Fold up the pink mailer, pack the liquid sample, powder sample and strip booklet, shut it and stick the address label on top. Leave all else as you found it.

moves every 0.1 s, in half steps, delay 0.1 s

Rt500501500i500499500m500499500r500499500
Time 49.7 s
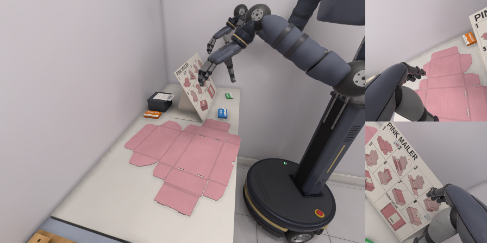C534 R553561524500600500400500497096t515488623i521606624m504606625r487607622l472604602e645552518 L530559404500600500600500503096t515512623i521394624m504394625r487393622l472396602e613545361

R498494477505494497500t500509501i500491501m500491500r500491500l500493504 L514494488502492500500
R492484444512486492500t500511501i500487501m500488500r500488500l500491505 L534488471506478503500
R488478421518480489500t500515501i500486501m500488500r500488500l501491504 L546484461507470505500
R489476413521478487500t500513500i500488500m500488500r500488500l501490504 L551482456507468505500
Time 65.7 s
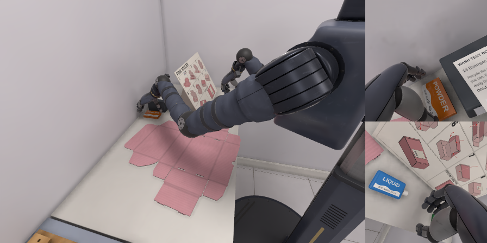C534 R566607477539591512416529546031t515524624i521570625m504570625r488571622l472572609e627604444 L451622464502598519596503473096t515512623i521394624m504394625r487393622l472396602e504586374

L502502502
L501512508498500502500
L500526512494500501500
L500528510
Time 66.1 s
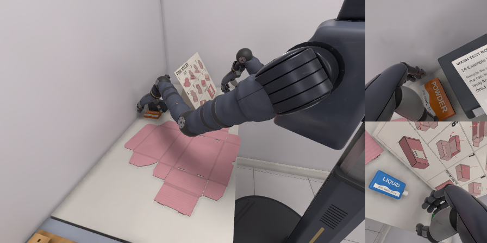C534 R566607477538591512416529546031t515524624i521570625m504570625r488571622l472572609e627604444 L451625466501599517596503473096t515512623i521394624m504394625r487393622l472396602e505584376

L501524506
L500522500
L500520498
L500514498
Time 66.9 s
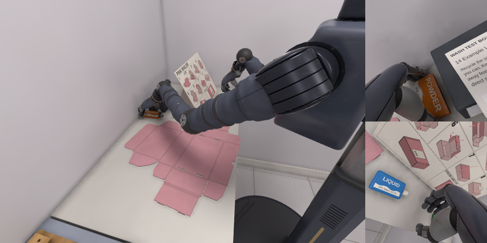C534 R566607477538591512416529546031t515524624i521570625m504570625r488571622l472572609e627604444 L451630466501599516596503473096t515510624i521397625m504395625r488395622l472397603e506584377

Lt500492501i500507500m500513500r500512500
L500502500t500498500i500499500m500506500r500505500l501505502
Lt500496501i500502501m500501501r500501500l501504501
Lt499488502i500506501m500502501r500501500l500503501
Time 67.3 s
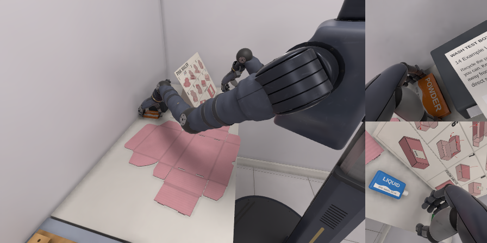C534 R566607477538591512416529546031t515524624i521570625m504570625r488571622l472572609e627604444 L451630466501599516596503473088t516506624i521403626m504403625r487404621l473407607e506584377

Lt499481502i500510501m500503501r500502500
Lt500478502i500511501m500505500r500503501
hold
Lm500506500
L500498500
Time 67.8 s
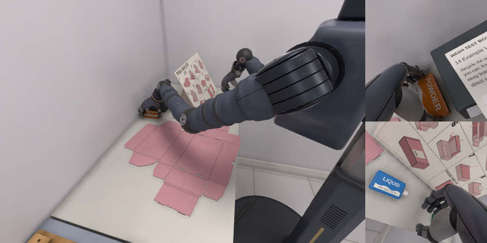C534 R566607477538591512416529546031t515524624i521570625m504570625r488571622l472572609e627604444 L451630466501599515596503473085t515504624i521404625m504403625r487403622l472408608e506584377

L500492500r501503500
L500480490
L499466471
L496464453
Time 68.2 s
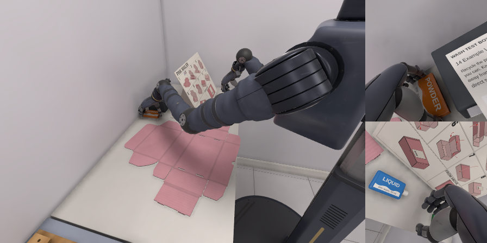C534 R566607477539591512416529545031t515524624i521570625m504570625r488571622l472572609e627604444 L451627465501599515596503472085t515504624i521404625m504403625r488403622l472408608e505586374

L493464440e478524443
L490468429e472520432
L488470421e475520426
L488474410e480520421
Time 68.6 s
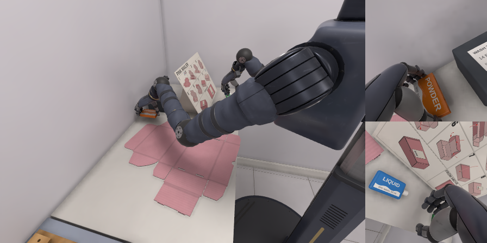C534 R566607477538591512416529545031t515524624i521570625m504570625r488571622l472572609e627604444 L449620451501599516596504473085t515504624i521404625m504403625r488403622l472408608e500591360

L487476404
L489482423
L495492462
hold
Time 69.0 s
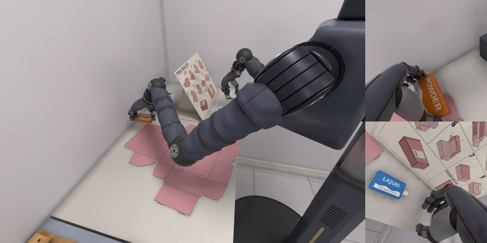C534 R566607477539591512416529546031t515524624i521570625m504570625r488571622l472572609e627604444 L447615434501599516596504473085t515504624i521404625m504403625r488403622l472408608e498594347

L500500502
hold
L501498474500496500500
L504498432500488500500
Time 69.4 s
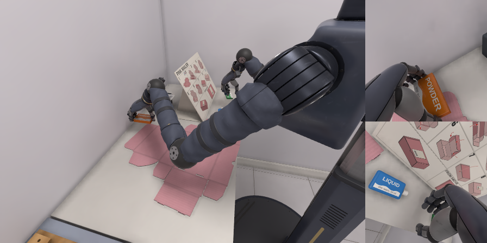C534 R566607477539591512416529546031t515524624i521570625m504570625r488571622l472572609e627604444 L447615433501599516596503473085t515504624i521404625m504403625r488403622l472408608e498594345

L505498401500482500500
L507500392500480500500
L507500392500478500500
L509500392500478500500
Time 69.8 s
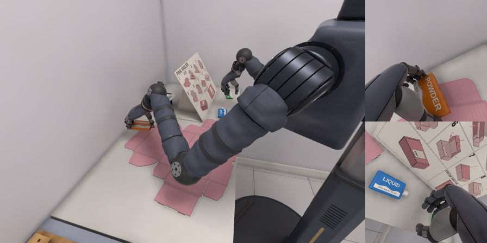C534 R566607477539591512416529545031t515524624i521570625m504570625r488571622l472572609e627604444 L448615412499599516599504486085t515504624i521404625m504403625r488403622l472408608e501599328

L507500394498480500500e516502413
L507498392498480500500e516496413
L507498392500480498500
L507500392500480498500
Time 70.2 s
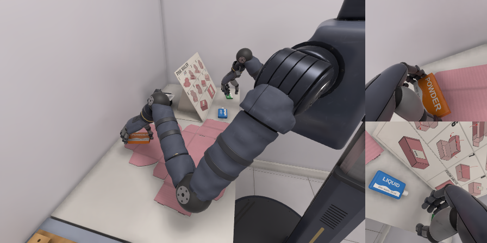C534 R566607477539591512416529546031t515524624i521570625m504570625r488571622l472572609e627604444 L450615389496599516600504501085t515504624i521404625m504403625r488403622l472408608e505599310

L507500392498480500500
L507500394498480500500
L507498394500478500500
L507498394500478500500
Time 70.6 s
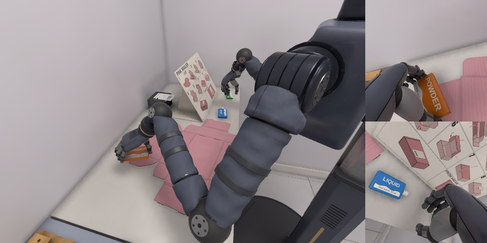C534 R566607477539591512416529545031t515524624i521570625m504570625r488571622l472572609e627604444 L451615366494599515599503516085t515504624i521404625m504403625r488403622l472408608e514597293

L507500394498480500500e552484434
L507500394498480500500e556484439
L507500394498480500500e562486448
L507502394498480500500e567488455
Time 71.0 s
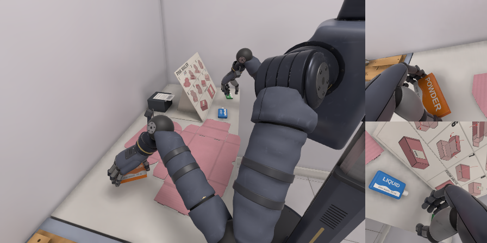C534 R566607477539591512416529546031t515524624i521570625m504570625r488571622l472572609e627604444 L453615342492599514595503531085t515504624i521404625m504403625r488403622l472408608e527594280

L507512402500482500500e568490463
L509530416500484500500e566494473
L507546436498490500500
L505560458
